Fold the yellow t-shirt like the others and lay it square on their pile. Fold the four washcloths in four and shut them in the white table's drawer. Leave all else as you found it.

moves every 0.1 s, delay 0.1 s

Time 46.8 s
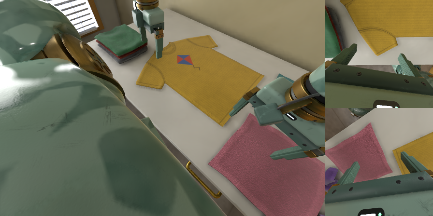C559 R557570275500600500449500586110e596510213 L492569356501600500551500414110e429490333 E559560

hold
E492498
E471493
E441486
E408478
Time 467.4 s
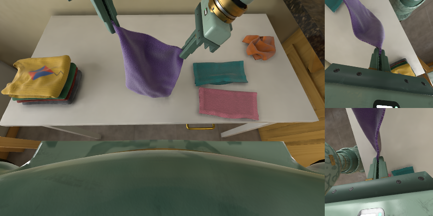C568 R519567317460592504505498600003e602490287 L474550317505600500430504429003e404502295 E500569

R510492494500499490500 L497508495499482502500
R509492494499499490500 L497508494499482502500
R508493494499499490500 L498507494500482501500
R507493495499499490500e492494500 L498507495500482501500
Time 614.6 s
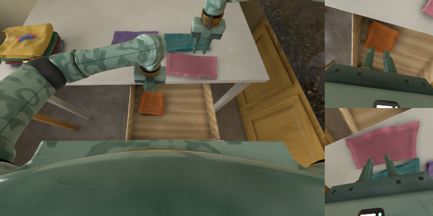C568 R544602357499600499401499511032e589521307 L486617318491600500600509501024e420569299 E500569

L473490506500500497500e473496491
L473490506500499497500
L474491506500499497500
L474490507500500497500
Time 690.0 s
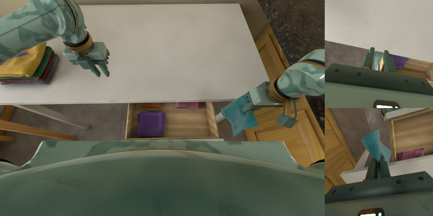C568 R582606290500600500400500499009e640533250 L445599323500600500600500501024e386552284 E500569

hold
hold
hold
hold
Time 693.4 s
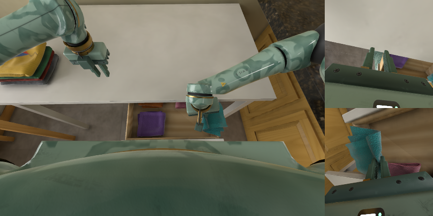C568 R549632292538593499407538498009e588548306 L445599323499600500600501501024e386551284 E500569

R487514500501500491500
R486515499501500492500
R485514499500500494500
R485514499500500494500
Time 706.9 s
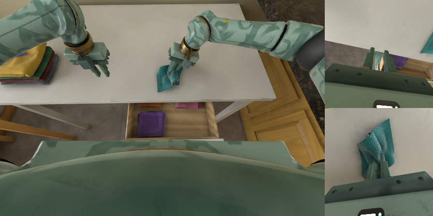C568 R513616342465594500406465499009e593551304 L445599323500600500600500501024e386552284 E500569

R489501500501500499500
R491500500
R493500500500500499500
hold
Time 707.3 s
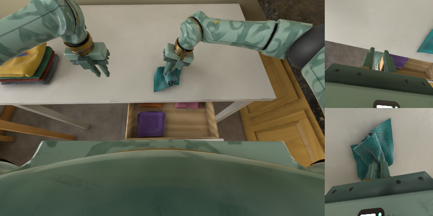C568 R509617342466594500406466499009e589551306 L445599323500600500600500501024e386552284 E500569

hold
R500499499
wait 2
R502497500
R505493500
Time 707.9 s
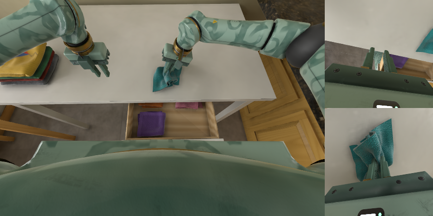C568 R509617342467594500406467499009e589550306 L445599323500600500600500501024e386552284 E500569

R508490500500500499500
R510489499500500498500
R512488499500500498500
R512488500500500498500
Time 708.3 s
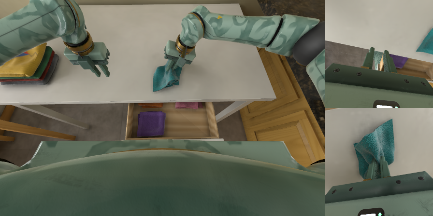C568 R513613342468595501405468499009e592547305 L445599323500600500600500501024e386552284 E500569

R513489500500500497500
R513490500500499497500
R514491499
R515491499500500498500
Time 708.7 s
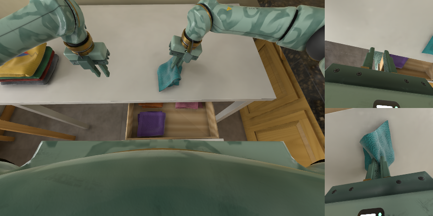C568 R518608342471596500404471498009e596543304 L445599323500600500600500501024e386552284 E500569

R515491500500500497500
R515492499500500497500
R515493499500500497500
R516494500
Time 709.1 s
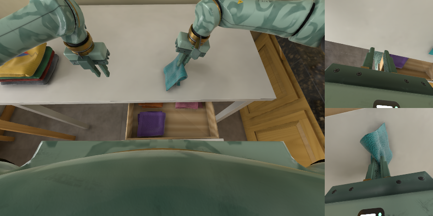C568 R525605342475597501403475498009e600540303 L445599323500600500600500501024e386552284 E500569

R516495500499500497500
R516496499
R516498499500500499500
R515501499500500501500
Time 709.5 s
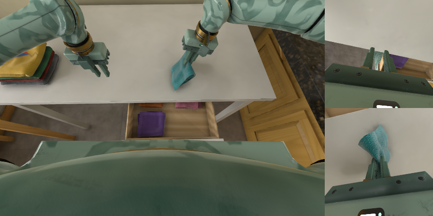C568 R531603342477597500403477498009e604538301 L445599323500600500600500501024e386552284 E500569

R514505500500500503500
R512507499500500503500
R509507499500500503500
R506505499
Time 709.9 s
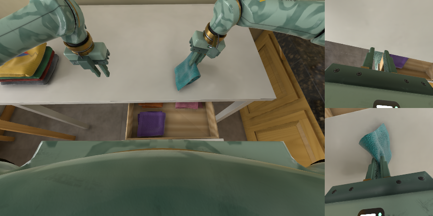C568 R537605342474596500404474499009e608540297 L445599323500600500600500501024e386552284 E500569

R503502500
hold
hold
hold
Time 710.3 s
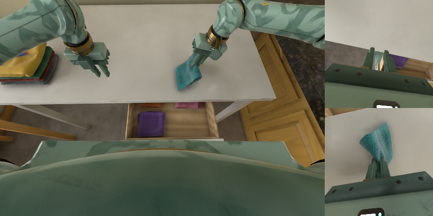C568 R538606342472596500404472499009e609541297 L445599323500600500600500501024e386552284 E500569

R498502499500500501500
R495505499500500503500
R492507500501500504500
R489508500501500504500
R488508499500501504500
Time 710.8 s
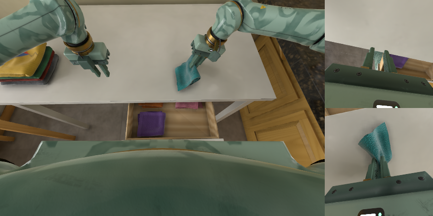C568 R536609342469595500405469498009e608544297 L445599323500600500600500501024e386552284 E500569

R487507499500501504500
R486506500501500504500
R486506500501500504500
R486505499500500504500
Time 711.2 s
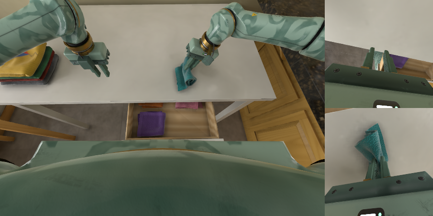C568 R530612342464593501407464499009e606547298 L445599323500600500600500501024e386552284 E500569

R486504499500500503500
R486504500
R486503500
R486503500
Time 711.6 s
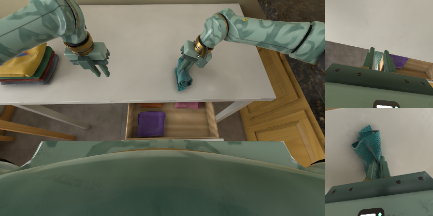C568 R524614342461592501408461499009e602549300 L445599323500600500600500501024e386552284 E500569

R486503499
R486502499
R487501500500500499500
R489501500
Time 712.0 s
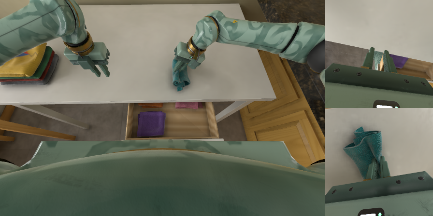C568 R518615342461592501408461499009e598550302 L445599323500600500600500501024e386552284 E500569

R492500500
hold
hold
hold
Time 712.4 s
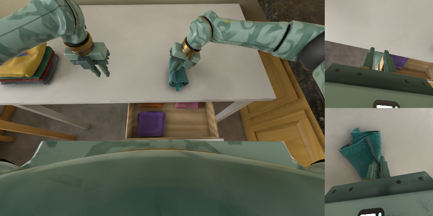C568 R515616342462593501407462499009e596550303 L445599323500600500600500501024e386552284 E500569

R502493500500501499500
R504486500499502498500
R506479501499502496500
R507475502499503495500
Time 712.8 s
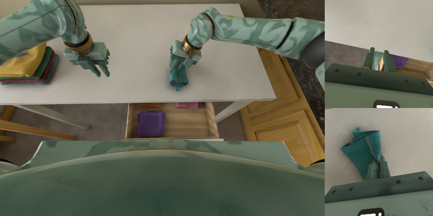C568 R517612342464593501407464501009e596547303 L445599323500600500600500501024e386552284 E500569

R507473503498505493500
R505474504497506492500
R501479504498510493500
R498485504499515495500
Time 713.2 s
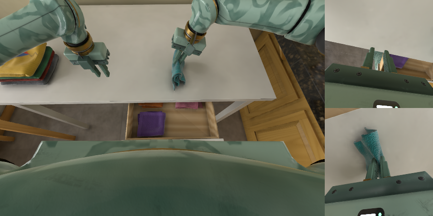C568 R519601344473596501404473509009e594538306 L445599323500600500600500501024e386552284 E500569

R495489505500517497500
R491490506500518497500
R488492506500518496500
R487492505500517496500
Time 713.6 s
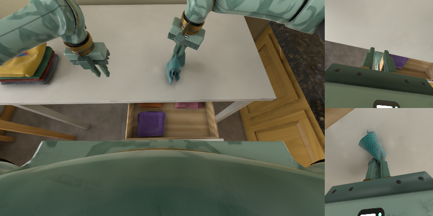C568 R516596346479598506408479533009e589535308 L445599323499600500600501501024e386552284 E500569

R486493506500517497500e481499506
R486495506500518497500
R487497506500518497500
R488497506500517497500
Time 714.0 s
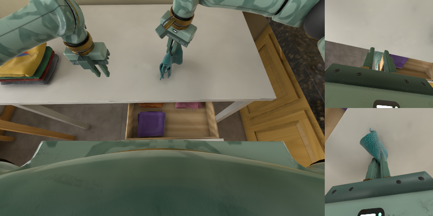C568 R510594349486599510419483556009e581534310 L445599323499600500600501501024e386552284 E500569

R489498506501517498500
R489499507501518500500
R490499508502518501500
R490500508502517501500
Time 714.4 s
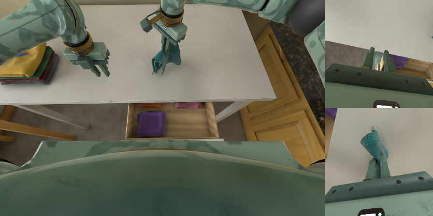C568 R505593352491599513436484575009e574534311 L445599323500600500600500501024e386552284 E500569

R490500508502517500500
R490500508502518500500
R490499508502518500500
R491499508502517501500
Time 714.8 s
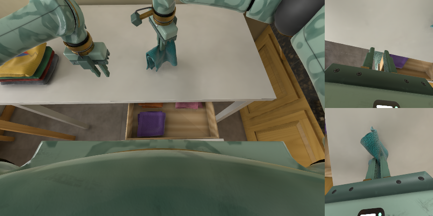C568 R501594355495598517457482589009e567534312 L445599323500600500600500501024e386552284 E500569

R492500508502517501500
R492501508502518500500
R492502509502517501500
R492505508504516502500
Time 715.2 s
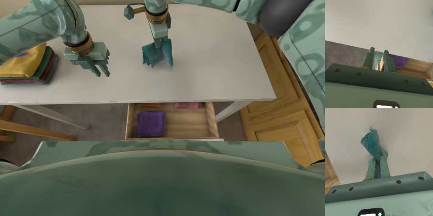C568 R497594359499598520481480596009e560535312 L445599323499600500600501501024e386552284 E500569

R495511504507513502500
R497516499510509502500
R499515495509504501500
R500510492506501501500
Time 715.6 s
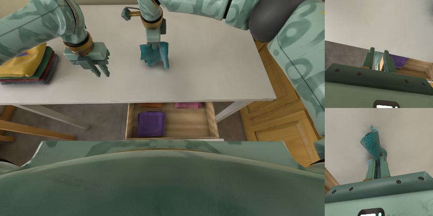C568 R496599360500595530498470595009e560539312 L445599323500600500600500501024e386552284 E500569

hold
R501501497501500500500
hold
hold
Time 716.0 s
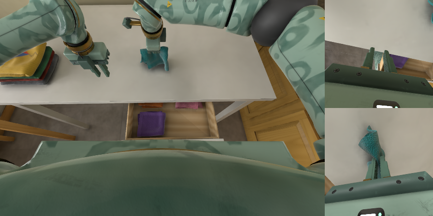C568 R496602359500594534498466594009e561540312 L445599323500600500600500501024e386552284 E500569

R500499500
hold
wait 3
B493500500
B478500500
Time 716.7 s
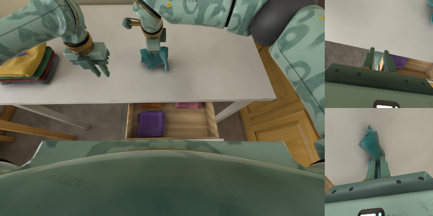C569 R496602358500594534498466594009e561540311 L445599323500600500600500501024e386551283 E500569

B462500500
B451500501
B446500501
R500500500 B446500500
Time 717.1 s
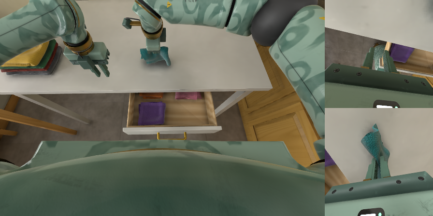C568 R496601359500594534498466594009e561540312 L445599323500600500600500501024e386552284 E500569

B452501500
B462501500
B478500500
hold
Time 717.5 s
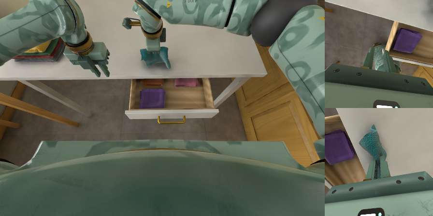C568 R496601359500594534498466594009e561540313 L445599323500600501600500501024e386552285 E500569

hold
hold
hold
hold
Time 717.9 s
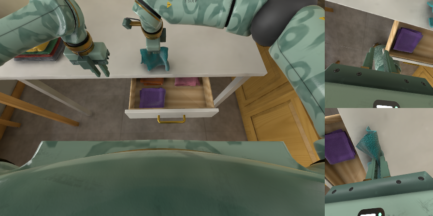C568 R496601359500594534498466594009e561540312 L445599323500600500600500501024e386552284 E500569

hold
hold
hold
hold
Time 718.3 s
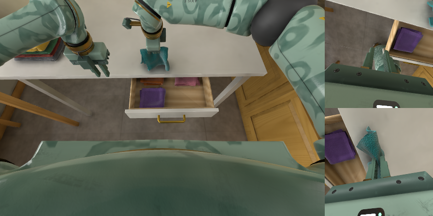C568 R496601359500594534498466594009e561540311 L445599323500600500600500501024e386552284 E500569

hold
R501493506504500500500
R501487512509501500500
R501484520513501500500
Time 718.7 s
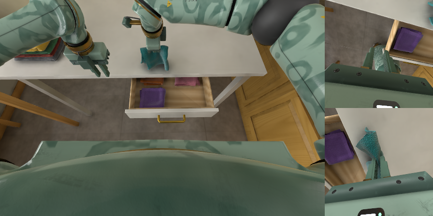C568 R496599361500592539499461592009e562538312 L445599323500600500600500501024e386552284 E500569

R501485527516500500500
R501489533515500500500e495491500
R501493535512500500500e490490500
R501495535511500500500e488494500
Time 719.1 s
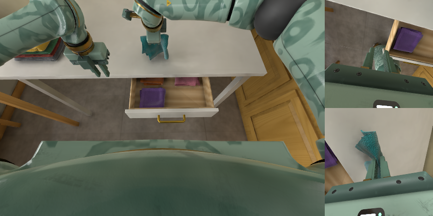C568 R496595375501582557499443582009e559535312 L445599323500600500600500501024e386552284 E500569

R500496535511500500500
R501497535510500500500
R501498535510500500500e483505498
R500499535510500500500e481507496
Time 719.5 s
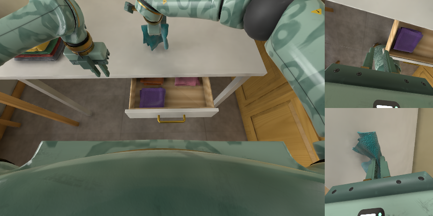C568 R497593390502574568499432574009e553536311 L445599323499600500600501501024e386552284 E500569

R499502532509500500500
R500513517506499500500
R500522501504499500500e497512498
R500524486e505504501
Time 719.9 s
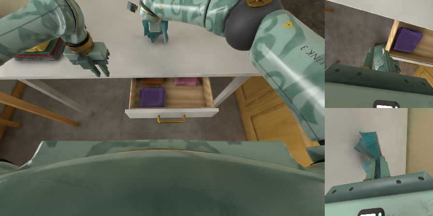C568 R497598398501567574498426567009e547542309 L445599323500600500600500501024e386552284 E500569

R500521476e511499502
R501516470e513494503
R500512468e511488502
R500508467e507487503
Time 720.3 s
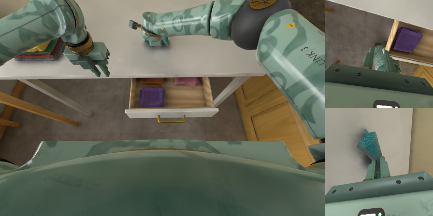C568 R496606386501567575498425567009e552540311 L445599323500600500600500501024e386552284 E500569

R501505467
R500503466
R500502465
R500501465
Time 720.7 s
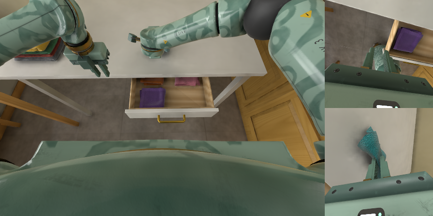C568 R496608372501567575498425567009e555535311 L445599323500600500600500501024e386552284 E500569

R500501467
R500500474
R499499482
R499500490
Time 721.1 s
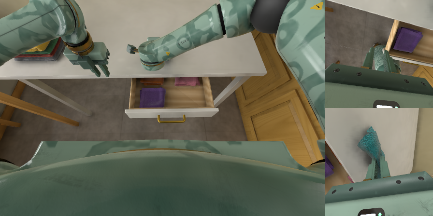C568 R496608361501567574498426567009e556532312 L445599323500600500600500501024e386552284 E500569

hold
hold
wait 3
R500501497
R500504493
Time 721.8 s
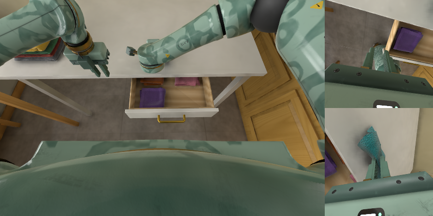C568 R496608360501567574498426567009e555532311 L445599323500600500600500501024e386552284 E500569

R500507490501500500500
R500509489e492500499
R500510488502500500500e488496498
R500510488e485495498
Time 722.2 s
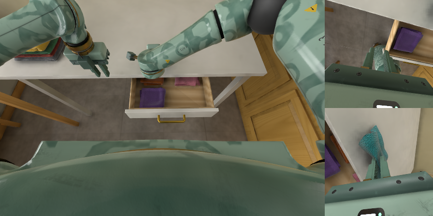C568 R496612356501566575498425566009e552532311 L445599323500600500600500501024e386552284 E500569

R500511488502501500500e483495497
R500511490503500500500e480495496
R500511490504500500500e480496495
R500511489504500500500e478497494
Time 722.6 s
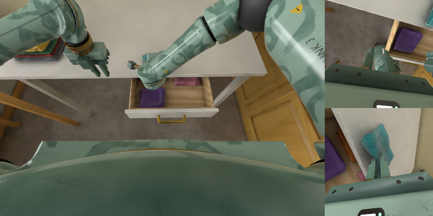C568 R496617351501563578498423563009e545530309 L445599323500600500600500501024e386551284 E500569

R500510488504500500500e475496492
R500509489504500500500e474497491
R500507491503501500500e479498492
R500504493502501500500e487500495
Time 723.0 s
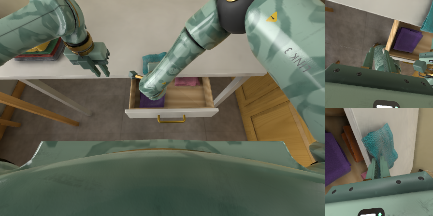C568 R496621347501559581499419559009e535529306 L445599323500600500600500501024e386552284 E500569

R500501497502500500500e493500497
hold
hold
hold
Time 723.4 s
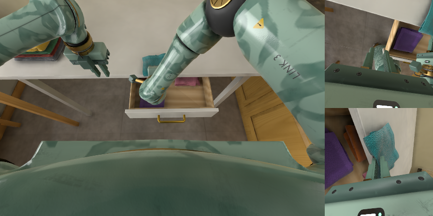C568 R496622346501557582499418557009e533529305 L445599323500600500600500501024e386552284 E500569

L505499508501500500526
L510498516
L516498525502501500500
L520498530503501500500
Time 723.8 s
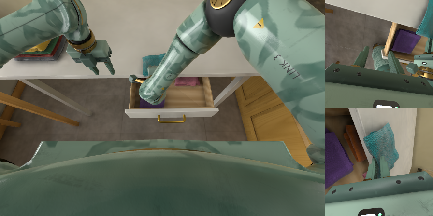C568 R496622346501557582499418557009e533529305 L448599328500600501600500501050e390552288 E500569

L523498531503501500500
L525498531503501499500
L527498530504501499500
L529499528504501500500
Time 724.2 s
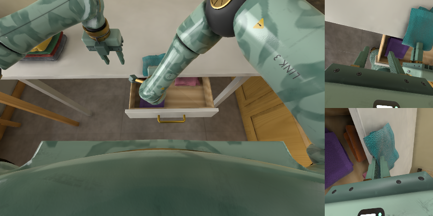C568 R496622346501557582499418557009e533529305 L458598341500600505600500500050e402553297 E500569

L532499524503500500500e533506517
L534499522503500499500
L536500519
R500499499 L537500516503500500500
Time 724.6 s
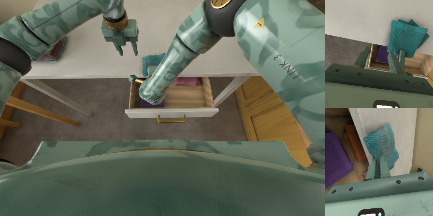C568 R496622346501557582499418557009e533529305 L471598352500600509600500499050e417554304 E500569

L538501514
L538502513502500500500
R500500500500500500500 L538503512
L538504512502500499500
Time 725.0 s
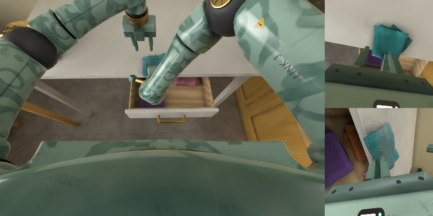C568 R496622346501557582499418557009e533529305 L487599358500599511600501499050e433554309 E500569

L538505513
L536508514502500500500
L528518513502501500500
L519527510
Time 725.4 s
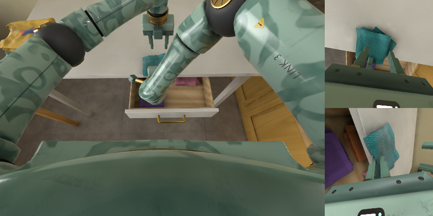C568 R496622346501558582499418558009e533529305 L502602365500599513600501499050e450554309 E500569

L511527507
R500499499 L506520504
L503510502
hold
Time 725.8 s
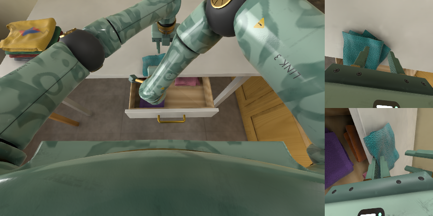C568 R496622345501558582499418558009e533529305 L506612368500599514600500498050e457556307 E500569

hold
hold
L500503500500499501495
L500507500500499503500
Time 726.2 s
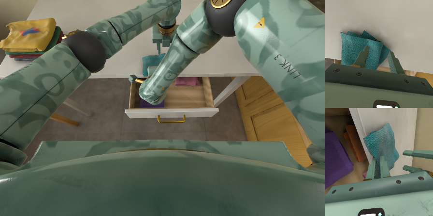C568 R496622346501558582499418558009e533529305 L506613368500599514600501499045e458556307 E500569

L500510500500500505500
L500513500500500507500
L500514500500500507500
L500513499501500505500
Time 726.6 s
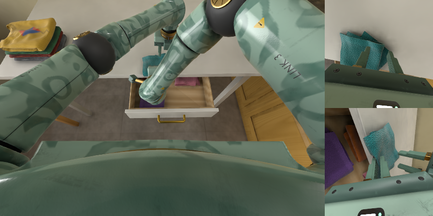C568 R496622345501558582499418558009e533529305 L506618368491599514600509499045e466556305 E500569

L499510499501500504500
L499508499500500503500
hold
hold
